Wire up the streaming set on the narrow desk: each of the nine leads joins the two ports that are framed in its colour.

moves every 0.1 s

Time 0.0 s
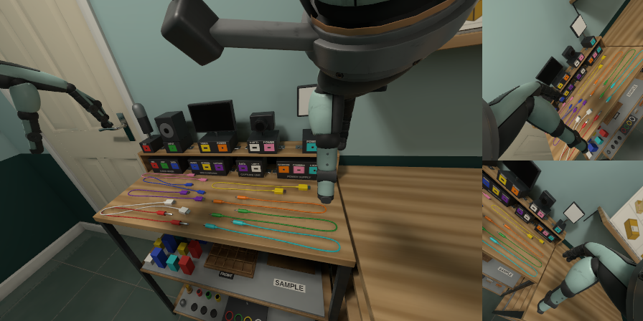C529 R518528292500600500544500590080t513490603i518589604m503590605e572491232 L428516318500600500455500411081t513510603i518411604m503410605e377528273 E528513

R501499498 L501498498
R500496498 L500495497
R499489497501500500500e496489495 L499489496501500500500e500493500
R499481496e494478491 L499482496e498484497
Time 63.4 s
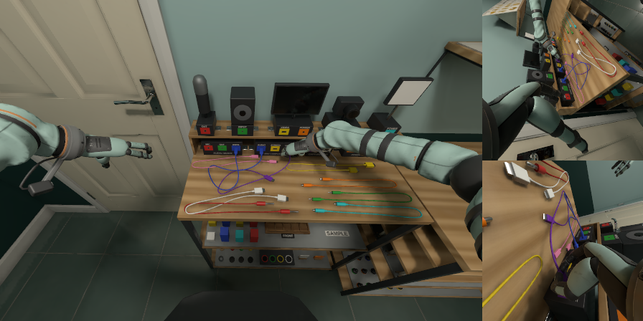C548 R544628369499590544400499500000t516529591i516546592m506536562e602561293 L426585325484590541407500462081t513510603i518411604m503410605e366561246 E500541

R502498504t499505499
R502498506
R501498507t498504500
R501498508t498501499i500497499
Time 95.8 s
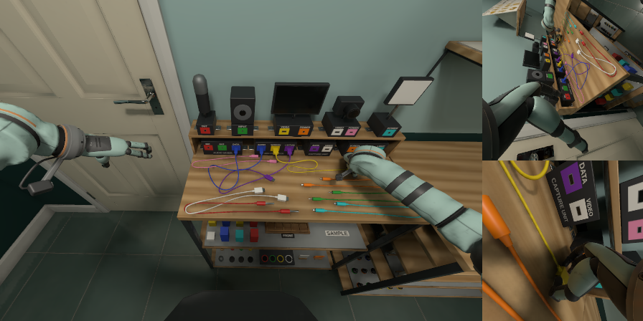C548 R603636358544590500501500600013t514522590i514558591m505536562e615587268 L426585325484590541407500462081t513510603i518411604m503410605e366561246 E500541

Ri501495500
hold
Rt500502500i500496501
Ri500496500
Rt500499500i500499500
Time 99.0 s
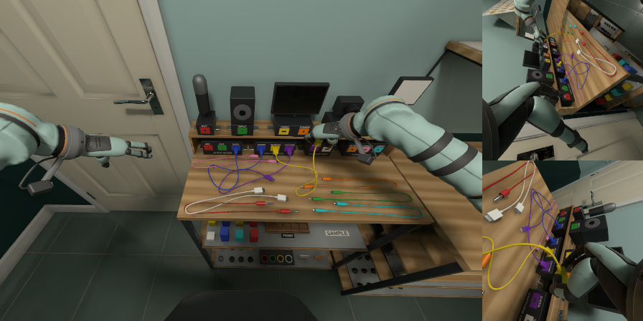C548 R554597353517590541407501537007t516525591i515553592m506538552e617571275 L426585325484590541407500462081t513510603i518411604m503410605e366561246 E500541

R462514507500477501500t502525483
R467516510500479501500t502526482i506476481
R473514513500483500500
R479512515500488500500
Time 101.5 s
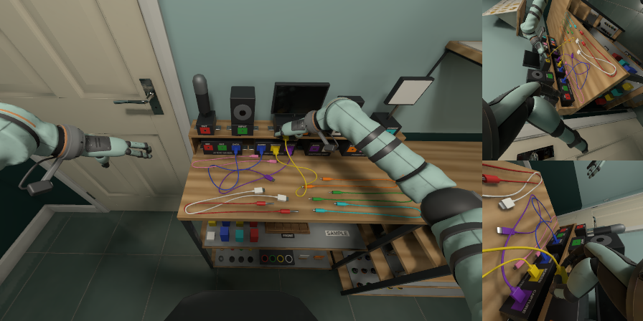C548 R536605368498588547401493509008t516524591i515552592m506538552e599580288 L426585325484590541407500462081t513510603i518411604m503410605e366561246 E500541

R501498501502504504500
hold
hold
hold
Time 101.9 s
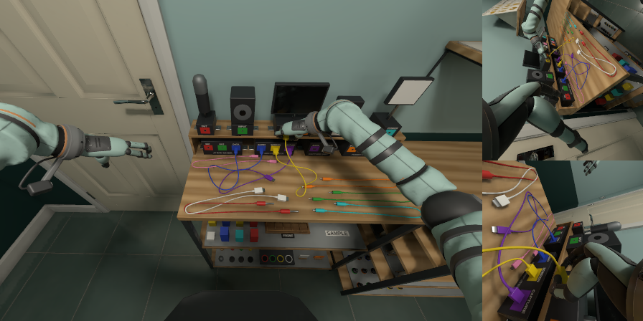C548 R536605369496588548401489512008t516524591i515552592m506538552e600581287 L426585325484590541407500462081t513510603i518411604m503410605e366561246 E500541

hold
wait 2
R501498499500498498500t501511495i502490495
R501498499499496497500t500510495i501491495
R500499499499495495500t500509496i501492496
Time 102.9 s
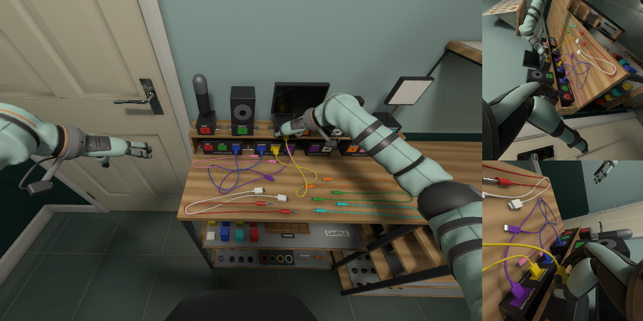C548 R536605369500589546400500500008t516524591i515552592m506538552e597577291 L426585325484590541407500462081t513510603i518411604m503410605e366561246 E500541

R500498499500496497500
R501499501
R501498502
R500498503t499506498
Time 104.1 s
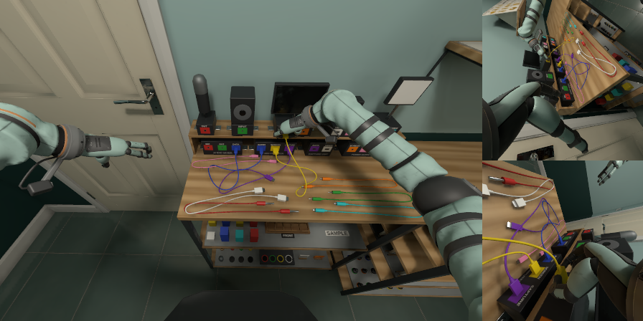C548 R536605370501589546400503496008t516524591i515552591m506538552e595576293 L426585325484590541407500462081t513510603i518411604m503410605e366561246 E500541

Ri502488494
hold
hold
hold
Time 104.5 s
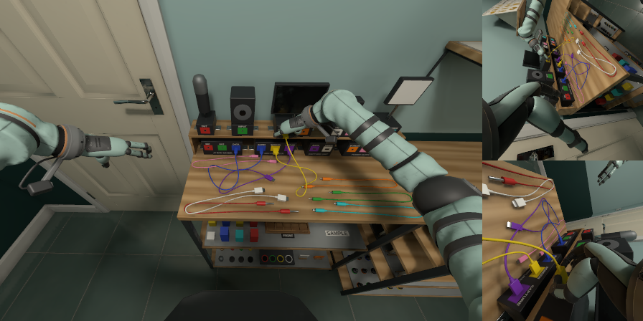C548 R536605370501589546400503496008t515524591i516552591m506538552e595576293 L426585325484590541407500462081t513510603i518411604m503410605e366561246 E500541

Rt501516492i502486491m500500501
R500499500t502524486i503479485
Ri504478484
R501499501t503527483i506477482
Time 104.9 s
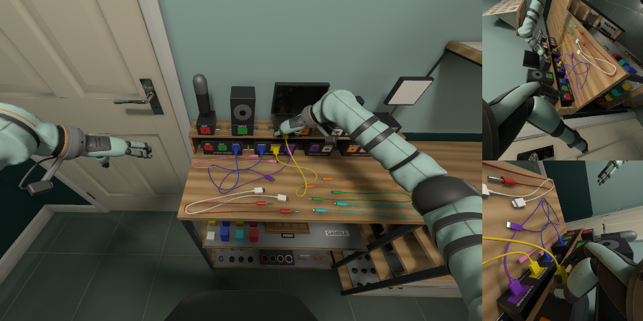C548 R536605371501589546400503496008t516524591i515552591m506538553e595576293 L426585325484590541407500462081t513510603i518411604m503410605e366561246 E500541

R501499502
R501499503t502527482
R501499504500499500500
R502499505500498500500
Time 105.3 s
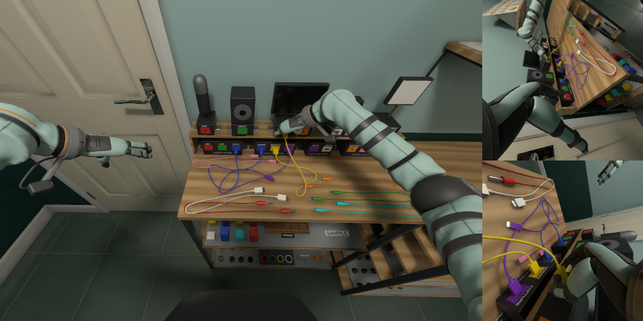C548 R535605372501589546400503495008t516525591i515552591m506538553e594576294 L426585325484590541407500462081t513510603i518411604m503410605e366561247 E500541

R502499506500497500500
R501499507500497500500
R501499506500497500500
R501499505500497500500
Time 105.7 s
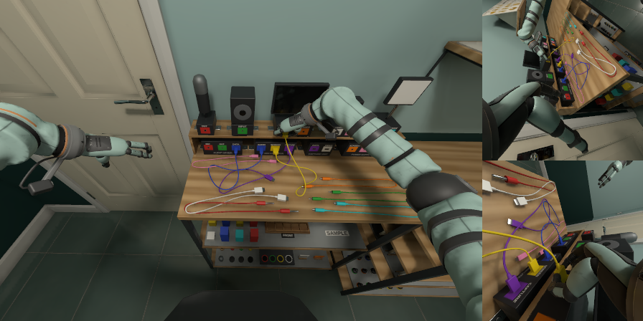C548 R536605373499589546400503491007t518525591i515552591m506538553e593576295 L426585325484590541407500462081t513510603i518411604m503410605e366561247 E500541

R501499505500497500500
R501499506500497500500
R501499507
R501499508
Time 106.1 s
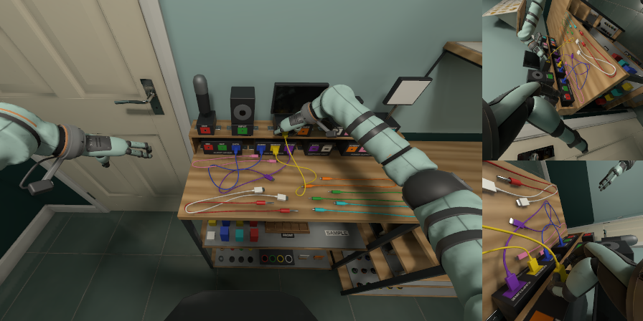C548 R535605374497589545401504487007t520525591i515552591m506538553e591576297 L426585325484590541407500462081t513510603i518411604m503410605e366561248 E500541

hold
hold
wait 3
Lm500501500
Li498500500m500513500
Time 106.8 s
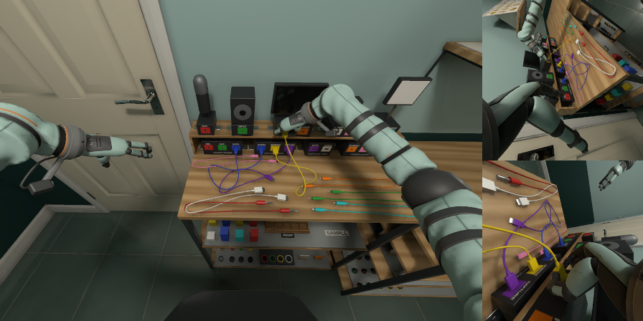C548 R536605375497589546401504487007t521525591i515552591m506538553e591575297 L426585326484590541407500462081t513510603i518411604m503411605e366561248 E500541

Li497500500m500540488
Li496500500m501547471
Li497500500m502537460
Li498500500m502517468
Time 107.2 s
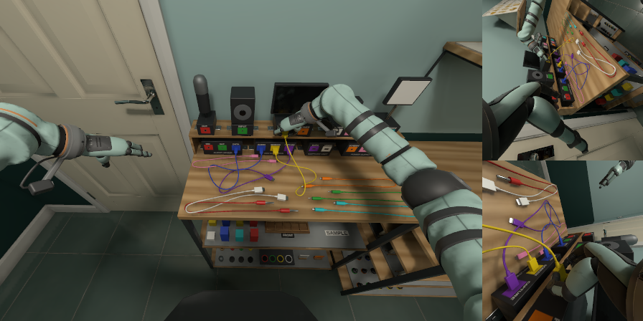C548 R536605375497589546401504487007t521525591i515552591m506538553e591575297 L426585326484590541407500462063t513510603i514411604m504458580e366561248 E500541

hold
hold
hold
R501500503 L500500503500495500500t500495501i500505501m500500499
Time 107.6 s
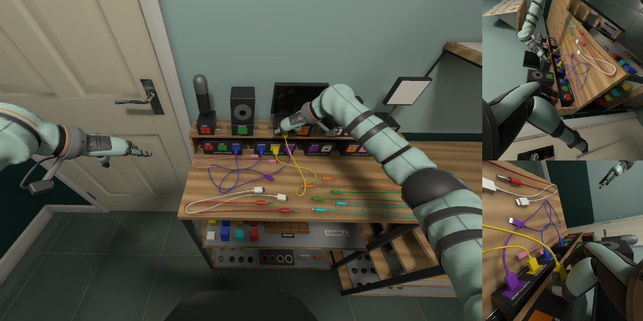C548 R536605375497589546401504487007t521525591i515552591m506538553e591575297 L426585326484590541407500462061t513510603i513411604m505463563e366561248 E500541

R501500500 L500501505500490500500t500491500i499510498
R501500498 L500501507500486500500t500488495i500511496
R501500496t499521488i504481488 L500500507500482500500t500487489i500512489
Rt499508497i501493497 L499500507500479500500t500488487i500511488
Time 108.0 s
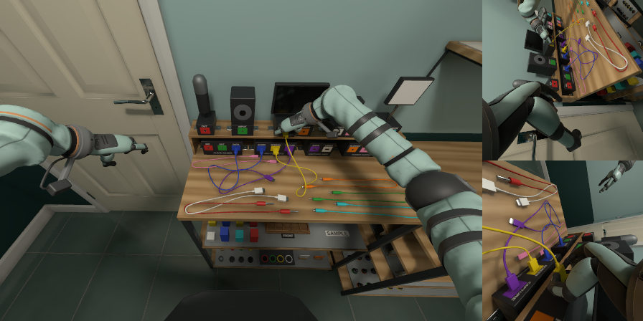C548 R536605373497589546401503487007t519525591i515552592m506538553e592576295 L426586327476590536417500444041t513497600i513425600m505463563e366559249 E500541

R501499496t501499500i500501500 L498500507501477500500t500489490i500510491e506503517
R500493489t501498500 L498501508501475500500t501489495i501510496
R500487481t501497500i500502500 L499501508501475500500t501490498i501509499
R501479474t501498499i500502499 L499500508501475500500t501490500i501505500
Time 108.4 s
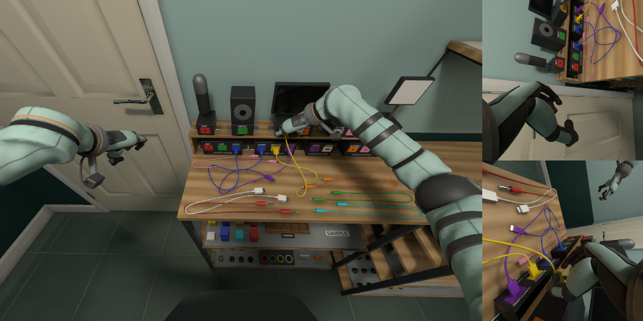C548 R536602367497589546401504487010t520523591i515554592m506538553e596575292 L424587331463590524446500416019t514483591i514439591m505463563e369560256 E500541

R503474468t498498500m500499503 L499501508500475500500i501505500
R512473463499503501500t496497500i499504500m500500505 L498501509500475500500t499500500i500502499
R522474460499507501500t495498500m500500505 L498501510500475500500t500495497i502511495m500500498
R532480459499511501500m500500505 L498501509500475500500t500503499i500502500m500501500
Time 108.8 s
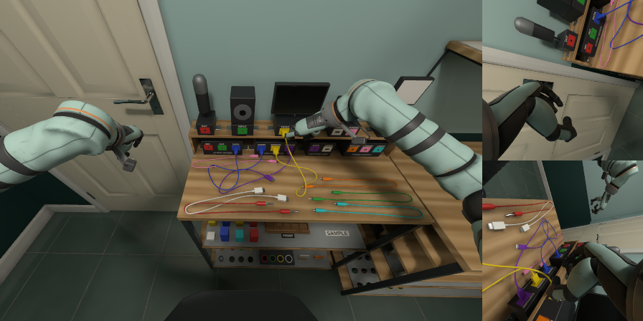C548 R541592353500589546400503493014t517520591i514557591m506537557e609570284 L423588335458590510477500403013t514479590i515443590m505463562e374561268 E500541

R539486460499515502500m500500504 L498501509501475500500t500499499i500501500m500501500
R540490462499517502500t498500500m500499504 L498501509501475500500t501490497i501508498m500500499
R538491464499516502500e530481453 L498502509500476500500t500500501i499498501m500499500
R533491468499514502500e524479456 L497501508500479501500t500497500i500503500
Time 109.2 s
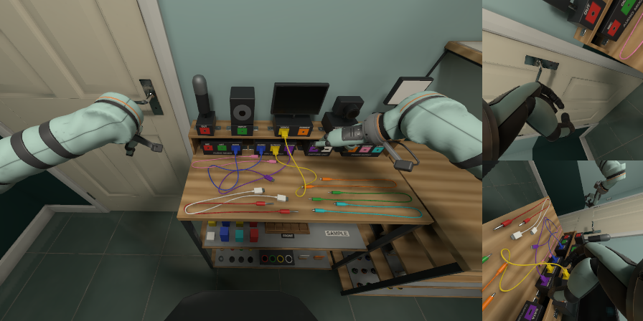C548 R559587336509589544402500519014t514520591i514558592m506536562e625563264 L421590340457590492518500402006t514474589i515448590m505463561e381560278 E500541

R529492472499513501500e519476459 L497501506501482501500t500505502i499494503m500500501
R524494477499511500500 L497501505501485500500
R519495481499508500500 L498500505500487499500
R514496485499506500500 L498500503500490500500
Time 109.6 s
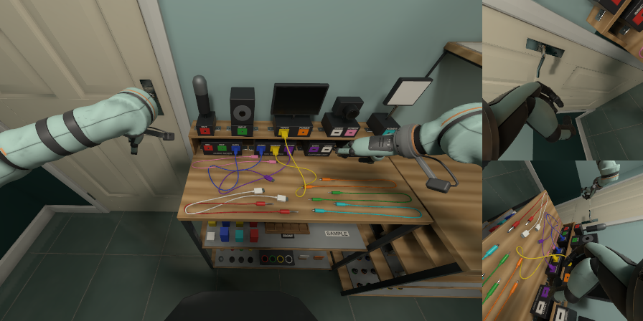C548 R569586327514590542406500533014t514520591i514558592m506536562e632552248 L421591342460590482539500408011t514478590i514444592m505463562e386557284 E500541

R510496489499505500500 L498499502500493500500
R505497494
L500499499501499500500
hold
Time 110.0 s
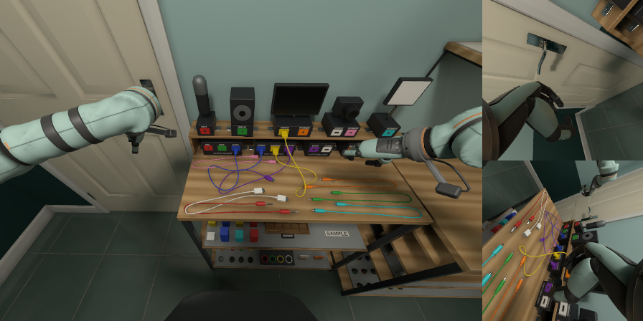C548 R571585325516590541407500536014t514520591i514558592m506536562e632547244 L420591343461590481544500410012t514478590i514444592m505463562e387555286 E500541

L500498499500500500500
hold
hold
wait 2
L499500499
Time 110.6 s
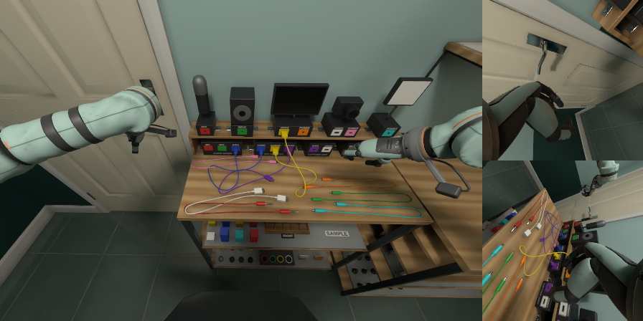C548 R571585325516590541407500536014t514520591i514558592m506536562e632547244 L420591343461590481544500410012t514478590i514444592m505463562e387555286 E500541

L498500498
hold
hold
hold
B500498498
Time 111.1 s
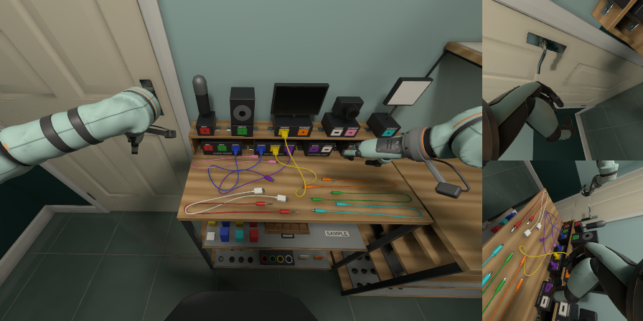C548 R571585325516590541407500536014t514520591i514558592m506536562e632547244 L420592342461590481544500410012t514478590i514444592m505463562e387555285 E500541

B500490493
B499480485
B499470478
B498460470
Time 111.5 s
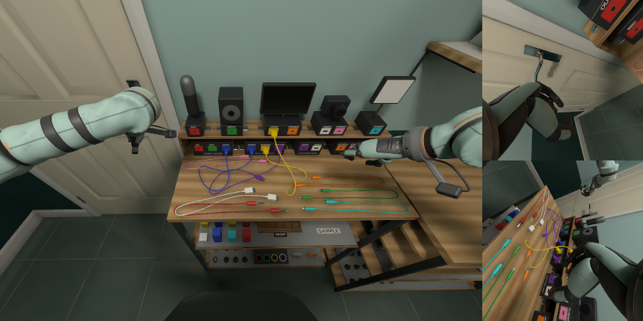C548 R572585325516590540407501536014t514520591i514558592m506536562e635547244 L421592342461590481544500410012t514478590i514444592m505463562e389555286 E500541

B498451464
B497445459
B496439455
B496435452
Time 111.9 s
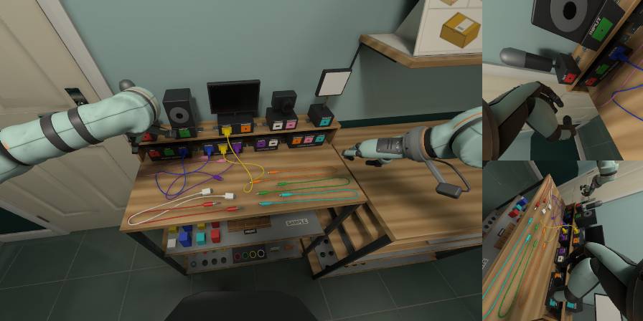C548 R571585325516590540407500536014t514520591i514558592m506536562e637547241 L420592342461590481544500410012t514478590i514444592m505463562e392555287 E500541

L501497498 B496434451
B496433450
B496435451
B496438453
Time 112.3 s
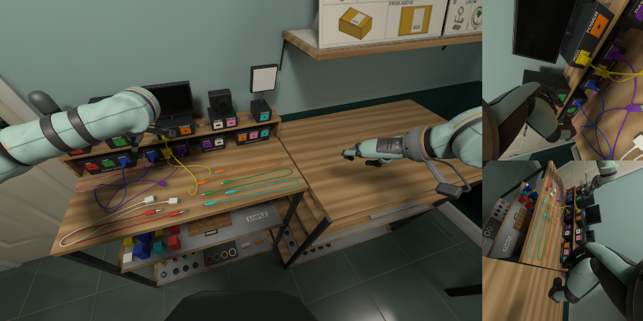C548 R571585325516590541407500536014t514520591i514558592m506536562e636547241 L420592342460590481544500410012t514478590i514444592m505463562e391555287 E500541

B496443457
B497449462
B498456468
B498466474
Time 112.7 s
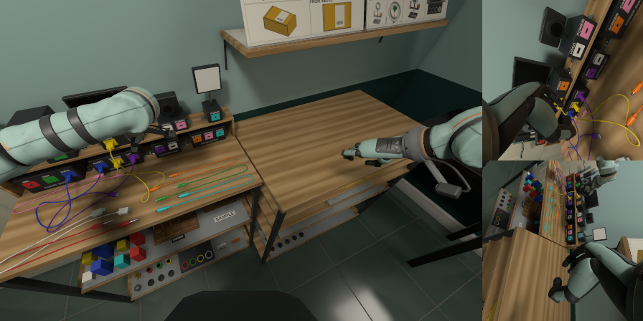C548 R571585325515590541407500536014t514520591i514558592m506536562e631547244 L419591342460590481544500410012t514478590i514444592m505463562e385555285 E500541

B499476482
B500486490
hold
R496498499
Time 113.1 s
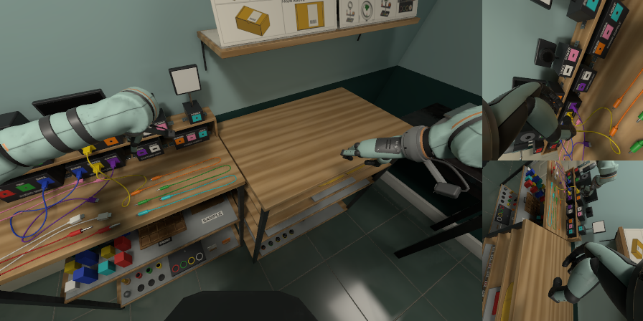C548 R570585325515590541407500536014t514520591i514558592m506536562e631547245 L419591342460590481544500410012t514478590i514444592m505463562e385555285 E500541

hold
hold
hold
hold
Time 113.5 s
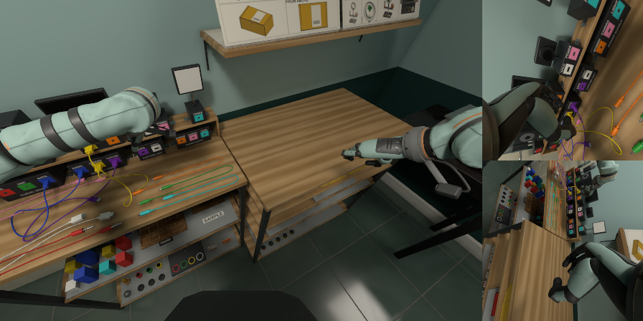C548 R571585325516590541407500536014t514520591i514558592m506536562e633547244 L420592343461590481544500410012t514478590i514444592m505463562e387555285 E500541

hold
hold
hold
L499509500
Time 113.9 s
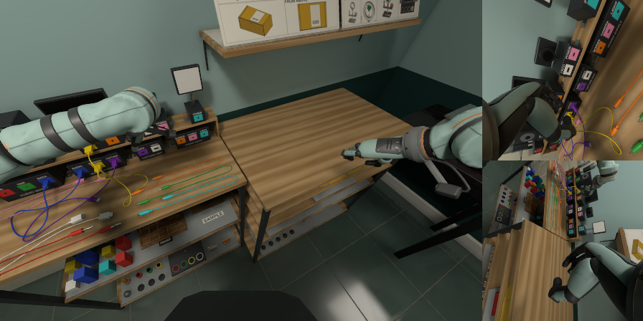C548 R571585325516590541407500536014t514520591i514558592m506536562e632547244 L420592343461590481544500410012t514478590i514444592m505463562e387555285 E500541

L499521502
L499533504
L499540505
L499543504
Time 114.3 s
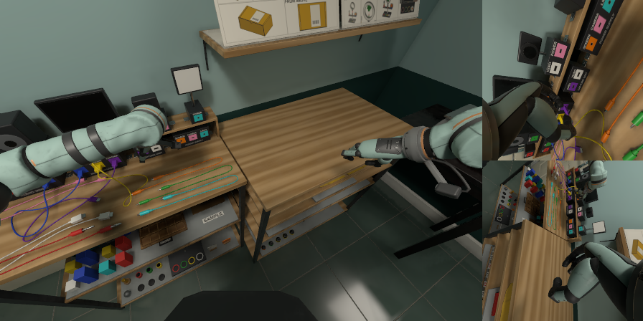C548 R571585325516590541407500536014t514520591i514558592m506536562e632547244 L420605345460590480544500410012t514478590i514444592m505463562e388565285 E500541

L499541504
L499535503
L499528502501499500500
L499521502
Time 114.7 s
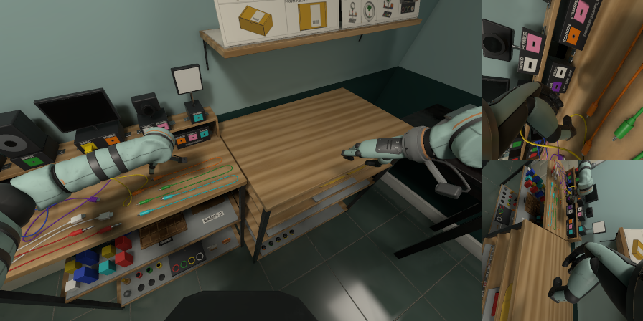C548 R571585325516590541407500536014t514520591i514558592m506536562e632547244 L419620346461590480544500410012t514478590i514444592m505463562e391574284 E500541

L499514501
L500506500
hold
hold
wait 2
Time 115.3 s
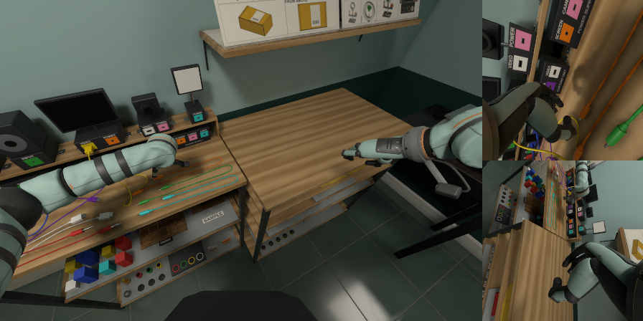C548 R571585325516590541407500536014t514520591i514558592m506536562e632547244 L419626347461590481545500411012t514478590i514444592m505463562e392576284 E500541

hold
hold
L502508499499499499500
L504518499
L504521499
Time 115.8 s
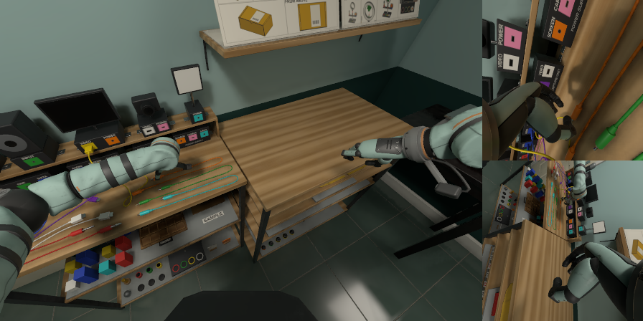C548 R571585325516590541407500536014t514520591i514558592m506536562e632547244 L421631347462590479546499411012t514478590i514444592m505463562e393578284 E500541

L502520499500499500500
L501515499
L500510498
hold
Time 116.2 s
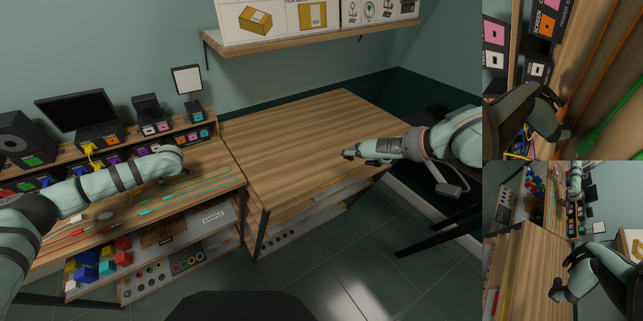C548 R571585325516590541407500536014t514520591i514558592m506536562e632547244 L421637347462590479547499412012t514478590i514444591m505463562e395582284 E500541

L500501499
L500501499t500497500i500503500
Lt500495500i500505500
hold
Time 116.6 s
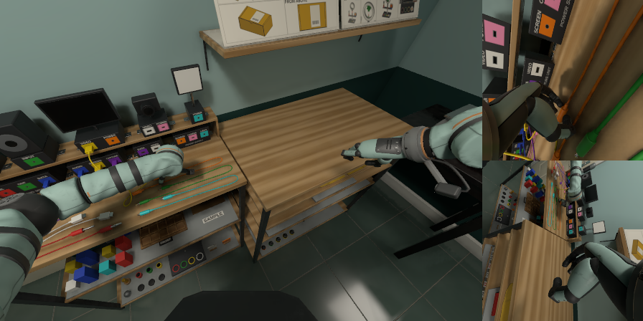C548 R571585325516590541407500536014t514520591i514558592m506536562e632547244 L421637348462590479547499412008t514475590i515446591m505464562e395582285 E500541

hold
Li501504501
Lt501499500
Lt501498500i501504501
Li500504501
Lt500497500i500502500
Lt500500499
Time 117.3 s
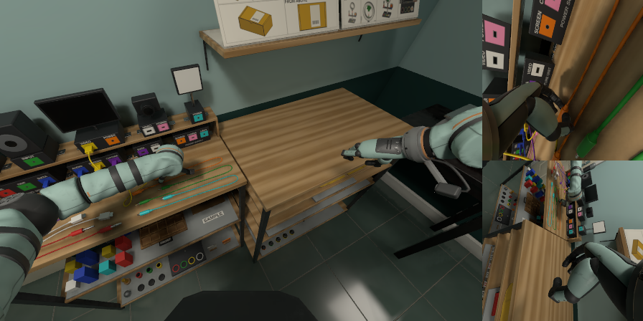C548 R571585325516590541407500536014t514520591i514558592m506536562e632547244 L421637348462590479547499411003t514472591i515450591m505464562e395582285 E500541

Lt501497498i501503498m500500498
Lt501495497i501505497m500500497
Li501505498
Li501505498m500500497
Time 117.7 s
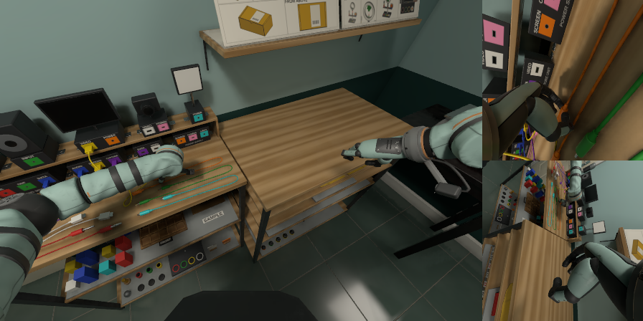C548 R571585325516590541407500536014t514520591i514558592m506536562e632547244 L421637347462590479547499411002t515471589i516451590m505463560e395582284 E500541

Lm500500497
hold
Lm500500497
L500499499
L500491499
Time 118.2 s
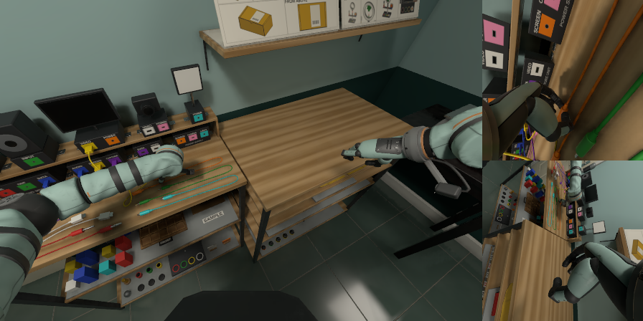C548 R571585325516590541407500536014t514520591i514558592m506536562e632547244 L421637347462590479547499412001t515471589i516451590m506463556e395582284 E500541

L501482499500501500500m500500498
L503474502500503500500t500497499i500504499
L506472505500506500500t500499500i500502500m500499499
L509477506500513500500m500499500
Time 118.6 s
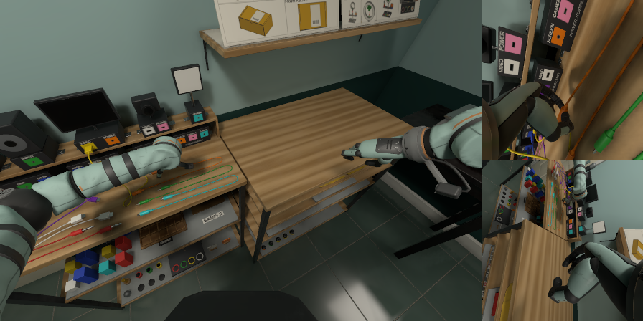C548 R571585325516590541407500536014t514520591i514558592m506536562e632547244 L422629348461590480543499410002t515471589i516451591m506463554e394578285 E500541

L509482506500520500500m500500501
L509485506500524499500t500498500i500503499
L510487507500525499500
L510489508500525499500t500497499m500500501
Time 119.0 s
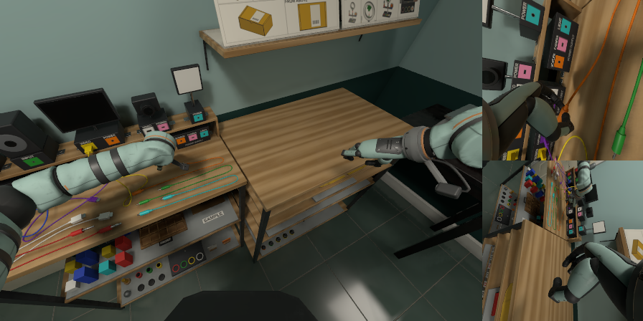C548 R571585325516590541407500536014t514520591i514558592m506536562e632547244 L427622352457590495509499400002t514472590i515451591m506463555e390574284 E500541

L511490508500525499500
L512491509500525500500t501496498i501504498
L511493510500525500500t501495498m500499499
L511496510500525499500i501505498m500499498
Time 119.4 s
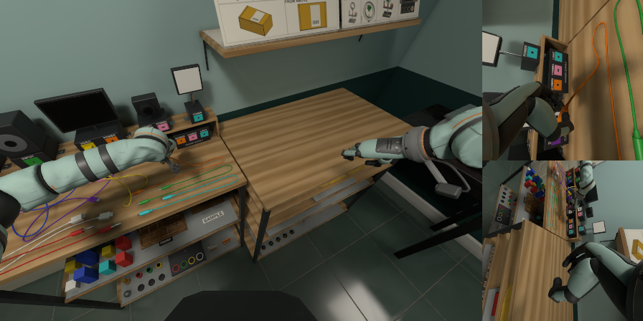C548 R571585325516590541407500536014t514520591i514558592m506536562e632547244 L432618357458590509476499403002t514472590i515451591m506463555e387570282 E500541

L511498510500525499500t501494498i501505497
L511500511500525499500i501506497
L510503511499524499500m500500499
L510505511499525499500t501494497
